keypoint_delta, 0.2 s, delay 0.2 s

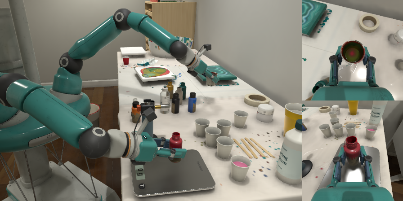R 69 389 541, 86 34 37, 39 0 -92, 34. L 280 348 1034, 72 62 30, 39 0 -92, 47. Camera 473, 0 41 91, 100 1 0

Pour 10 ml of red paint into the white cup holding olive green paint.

R499529500503501496499500504 L513565514498498522491497509
